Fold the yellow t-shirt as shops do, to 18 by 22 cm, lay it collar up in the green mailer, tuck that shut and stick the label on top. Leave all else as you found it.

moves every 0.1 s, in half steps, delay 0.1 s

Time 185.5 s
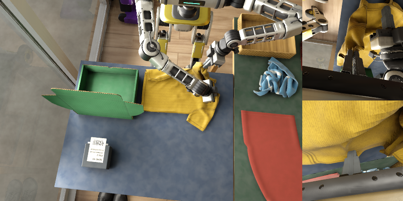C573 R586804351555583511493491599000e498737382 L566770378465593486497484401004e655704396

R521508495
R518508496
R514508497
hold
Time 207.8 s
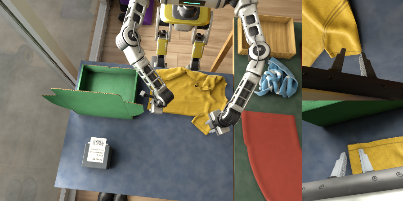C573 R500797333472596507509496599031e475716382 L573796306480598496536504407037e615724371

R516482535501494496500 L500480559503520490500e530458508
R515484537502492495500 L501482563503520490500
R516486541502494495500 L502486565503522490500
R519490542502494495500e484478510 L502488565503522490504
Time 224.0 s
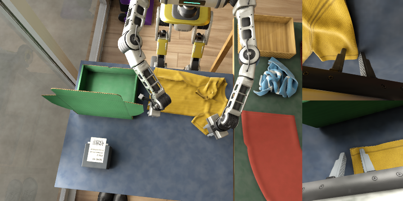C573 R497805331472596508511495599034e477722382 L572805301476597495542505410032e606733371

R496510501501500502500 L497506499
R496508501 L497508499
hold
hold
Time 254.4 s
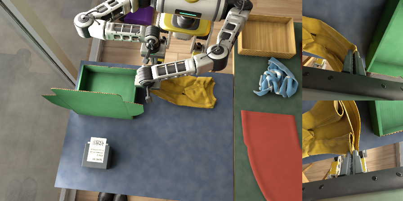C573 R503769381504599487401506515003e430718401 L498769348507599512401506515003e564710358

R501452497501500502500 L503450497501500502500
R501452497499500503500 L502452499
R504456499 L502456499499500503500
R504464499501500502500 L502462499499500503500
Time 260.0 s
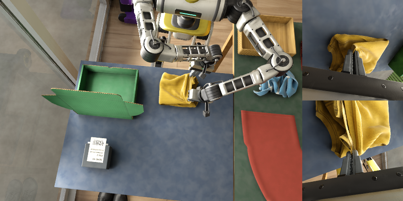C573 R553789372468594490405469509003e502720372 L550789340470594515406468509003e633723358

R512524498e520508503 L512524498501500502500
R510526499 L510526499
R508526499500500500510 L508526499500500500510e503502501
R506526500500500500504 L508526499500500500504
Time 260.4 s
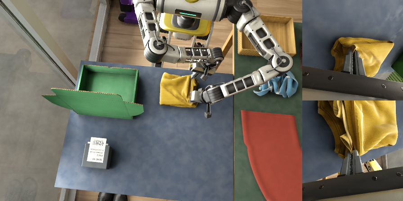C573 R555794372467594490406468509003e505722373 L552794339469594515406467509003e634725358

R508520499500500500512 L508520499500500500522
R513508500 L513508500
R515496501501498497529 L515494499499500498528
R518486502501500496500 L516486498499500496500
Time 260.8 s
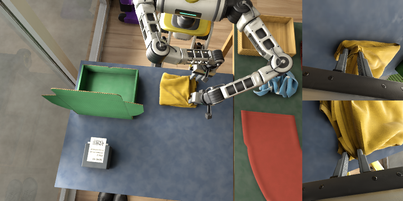C573 R557798372467594490406467509025e507724373 L554798339469594515406468509025e634726359

R519482500498500494508 L518482498501500496509
R519482500498500494500 L516482497501500496500
R515484499501500496504 L514484497499500496504
R508488499 L510488499499500496500
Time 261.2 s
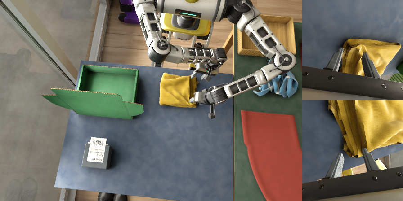C573 R561795372470595490405471509046e508723374 L558795339472595515405470509046e637724360

R506492500499500498500 L508492497
R504496501
L500498500
L500498500
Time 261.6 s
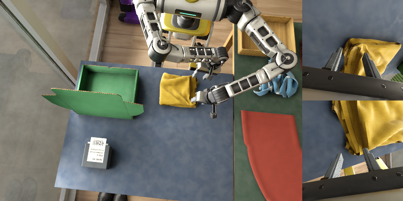C573 R563793372472595490404472509050e509722374 L559793338473595514404472509050e637723360

hold
L500500500499500498500
R498502501 L500504500
R497504499499500498503 L498506501501500497503
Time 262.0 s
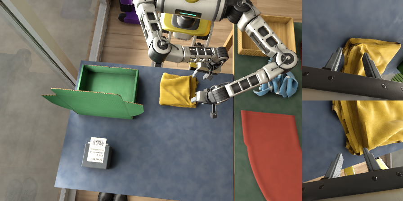C573 R563793372472595490404472509050e509722374 L559793338474595514404472509050e637723360

R496510499 L496510499
R496512499501500497505 L496512499499500498503
R494514500 L496516499499500498500
R494516500501500497503 L496518501501502497503
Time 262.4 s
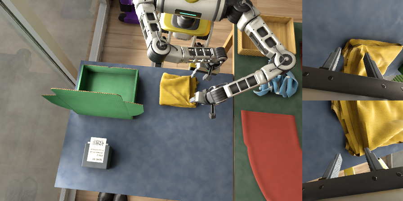C573 R562795372473596490404474509056e507724373 L559795338475596514404474509056e635724359

R494516500 L496516501501500496500
R496514499499500498500 L496514501
R496510501499500498500 L496510499499500498500
R498508501 L497508499
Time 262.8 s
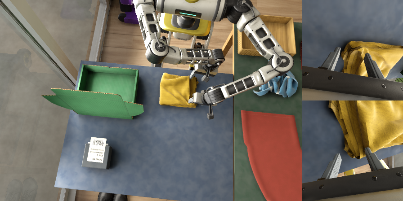C573 R561798372474596490404475509059e506725373 L558798338477596515403476509059e634724358

hold
hold
hold
R498504501 L498504501
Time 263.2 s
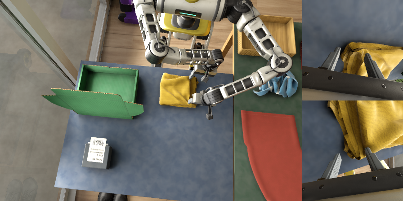C573 R561799372475596490403475509059e505725373 L557799338478596515403476509059e633725358

R497510499 L497512503
R495516498 L497518503
R495518498 L497520503
R495520498 L496518501
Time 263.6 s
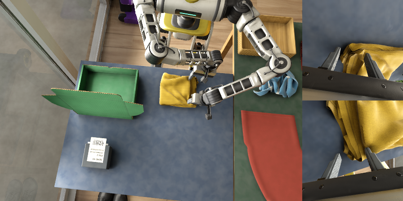C573 R560802372475596490403476509059e505727373 L557802339478596515403476509059e632726358

R495518498 L496512501
R496514499 L498508501
R496514499500500500500
R496512499 L498506501
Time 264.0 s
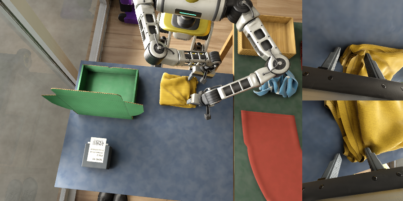C573 R559803372476596490403477509058e504728373 L556803339478596514403476509059e632727357

R497510499
R497508499
R497506499
hold
L498504501
R497506499501500502496 L498504501501500502496
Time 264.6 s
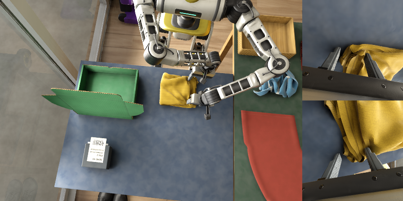C573 R559803372476597490403477509059e504728373 L556803339478597514403477509059e631727357

hold
hold
R497506499
R497506499499500503495 L501504502501500502494
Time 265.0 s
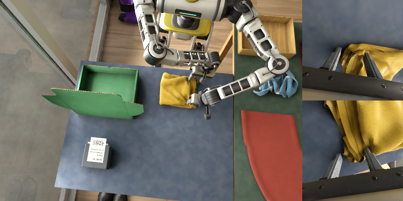C573 R559803372476597490403477509055e504728373 L556803339478597514403477509056e631727357

R497508499
L500504500
L498506501
R496506499501500502494 L498506501502500499494
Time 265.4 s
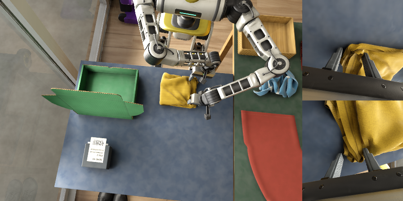C573 R559804372476597490403477509049e504728373 L556804339478596514403476509050e632727357

L498508501
R497506499
hold
R496508499499500503496 L498506501501500502495
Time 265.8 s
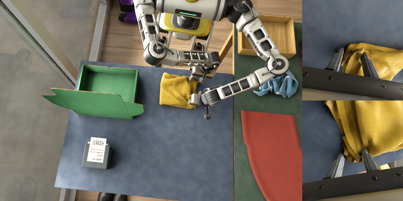C573 R559804372476597490403477509043e504728373 L556804339478597514403477509044e631727357

hold
L499506503
R497506499
R497506499501500504494 L499508503501500502495
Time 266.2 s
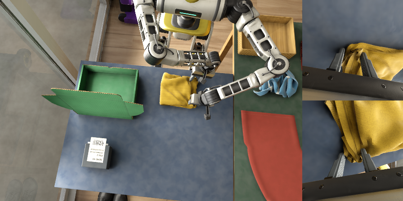C573 R559804372476597489403477509039e504728373 L556804339478597514403477509039e631727357

hold
R498506501 L498506501
hold
R498506501500500500496 L498506501502500499494
hold
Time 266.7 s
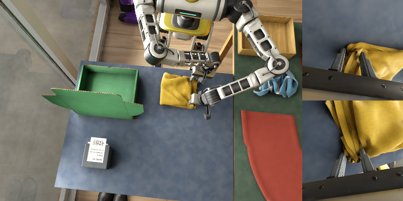C573 R559804372475596490403476509034e504728373 L556804339478597514403477509035e631727357

hold
R498506501 L498506501
R498506501501500502494 L498508501501500502495
hold
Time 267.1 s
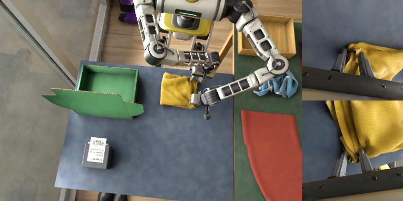C573 R559804372476596490403477509030e504728373 L556804339479597514403477509029e631728357

R497506499
hold
R497506499500500500495 L498508501500502500494
hold
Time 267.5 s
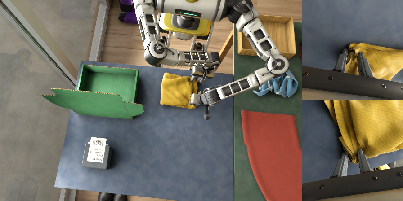C573 R559804372475596490403476509020e504729373 L556804339478596514403476509020e631728357

hold
hold
R497506499500500500493 L501508502500500500493
hold
R500506500 L503510501502500499492
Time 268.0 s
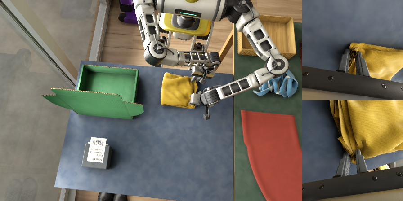C573 R559804372475596490403476509016e504729373 L556804339477596514403476510015e631728357

L503508501502500499492
R500506500500500500494
hold
R502508499502500499493 L504510501501500497497
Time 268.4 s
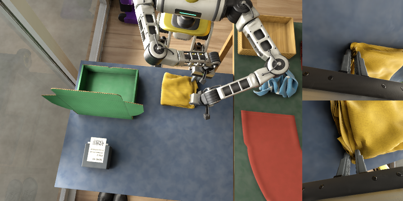C573 R559804372475596490403476509013e504729373 L555804339477596514404475510010e631728357

hold
R502506499
hold
R502506499499500498495 L506510500501500497495
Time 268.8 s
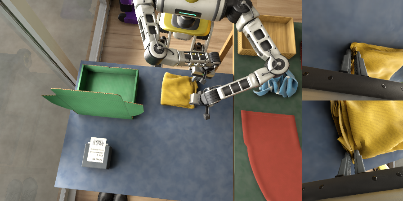C573 R559804372474596490404475509009e505729373 L555804339477596514404475510009e631728357

hold
R502508499 L506510500
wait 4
R502502499 L504506501501498496500
R500496500503498497500 L504500501502498495500
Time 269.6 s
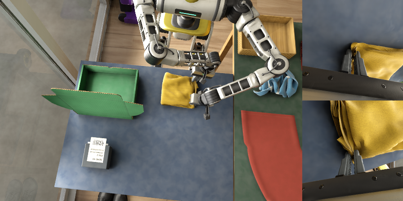C573 R559804372474596490404475509008e504728373 L555804339477596514404475510008e632728357

R498488501 L502492499
R496480501501500497500 L500482500501500496500
R494474500499500496500 L496472501
R494468500499500496500 L494466500501500496500
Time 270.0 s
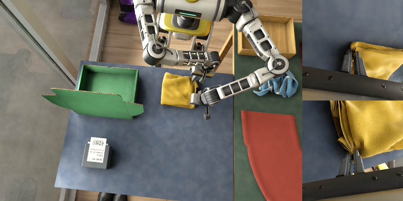C573 R558801372476597491403477508007e503727372 L556802339479597515403478509007e631727357

R494466500 L491466499501500496500
R494466500501500497500 L491466499
R492468501501500496500 L490468501499500498500
R487468500 L487468500499500496500
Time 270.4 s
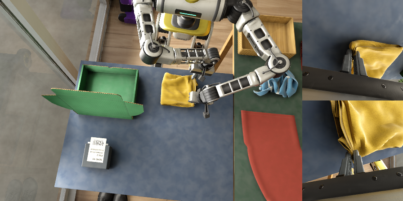C573 R557794372478597490403479508007e499723372 L554795339481597515402480509007e630723356

R485468501499500498500 L485468501501500496500
R485470501499500496500 L485470501501500496500
R484472502501500496500 L484472502
R484472502 L481472500499500496500
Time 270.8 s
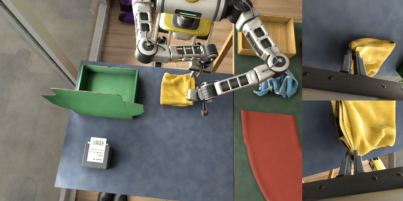C573 R554788372481598490402482508007e494720371 L551788340484598515402483509007e627720355

R484474502501500497500 L483474500
R484478502 L485478501501500497500
R487484500499500498500 L488484502501500497500
R492490501e490486501 L490488501
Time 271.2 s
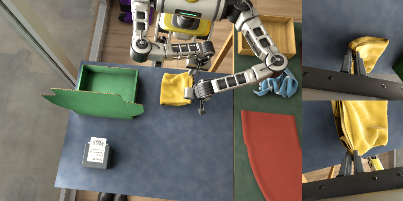C573 R550782372483598490402484508007e489717371 L548783340486598514402485509007e623717354

R496494501
hold
hold
hold
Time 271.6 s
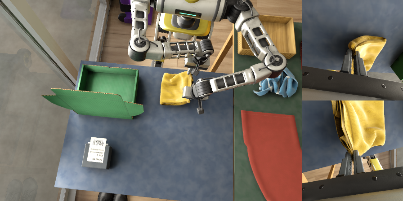C573 R549780372484598490402485508007e487715371 L546781340487598514401486509007e622716353

hold
R496496501 L497494499499500498500e496488499
R492488501499500498500 L494488500
R487478500499500496500 L488478502499498498500
R486474503501498496500 L486472503499498496500
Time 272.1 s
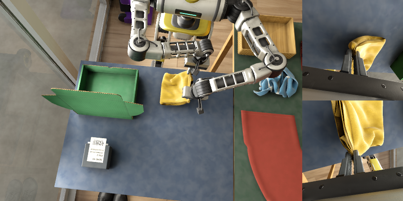C573 R549779372484598489401485509007e486715372 L546780340488598514401486509007e621715353

R484468503501498496500 L486464503499498496500
R484462503499498496500 L486460503499498496500
R486458503499498496500 L488460502499496496500
R489460504501498496500 L492458503498496494500
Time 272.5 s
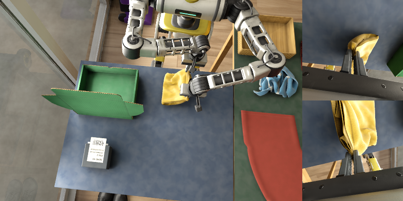C573 R545773373488599489401489507007e481711372 L543773341490599513401489507007e618711353

R491460503501496496500 L497458503500496494500
R494458502499494496500 L499458503501496496500
R496458501498494494500 L503458503499494496500
R497458503500492494500 L505456502498492494500
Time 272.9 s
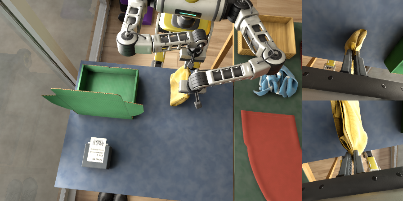C573 R543763374492599488400492504007e475707374 L542763341493599512400493504007e615705353

R497458503499492496500 L505456502498492494500
R499458503499492496500 L508458504498492494500e499470509
R499456503499492496500 L510458503498492494500e499470509
R499456504501494496500 L508458504501494496500e499474509
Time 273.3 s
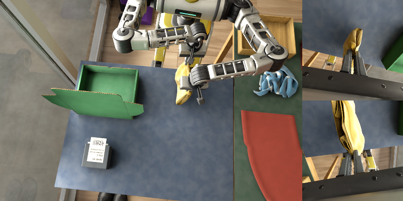C573 R543755374496599487400496499007e473704375 L543754342496599510400496499007e615701354

R501458504499494496500 L507458502501494496500
R501458502499492496500 L510458503499492496500
R501458502499492498500 L510456503499492498500
R501458502500494500500 L508458504500492500500
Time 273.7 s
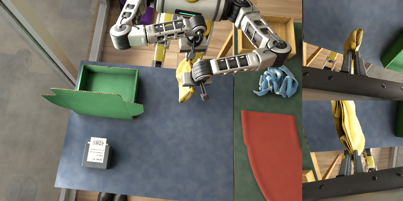C573 R543745375500599486400499494007e472700377 L545745342499600510400499494007e615696356

R503458501499494498500 L510458503499492498500
R503460501499492498500e499476509 L510458503499494498500
R501462502497492499500e496466514 L508462504499494498500
R501466502e496460518 L509468501497494499500
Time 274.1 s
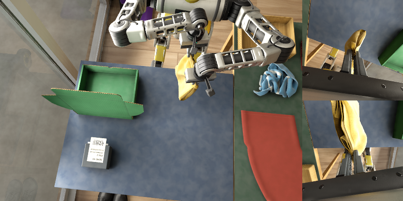C573 R543736375501599485401500489007e472696378 L547736343499600509401500489007e616692358

R503476501500496500500e498472513 L506476500
R502484499 L504482501500496500500
R500492500500498500500
hold
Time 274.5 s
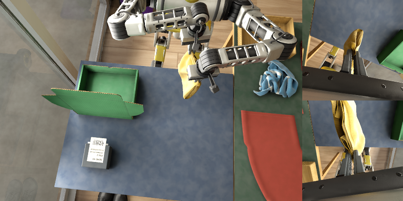C573 R543731375502599485401500486007e472690381 L548731343499600508401500485007e617689360

R500500500 L500500500
hold
hold
hold
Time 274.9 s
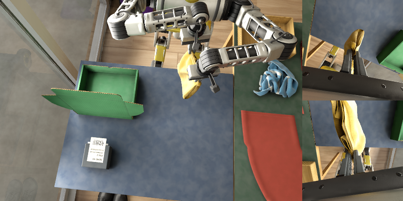C573 R543730375502599485401500485007e472690381 L548730343499600508401500485007e617689360

hold
hold
hold
hold
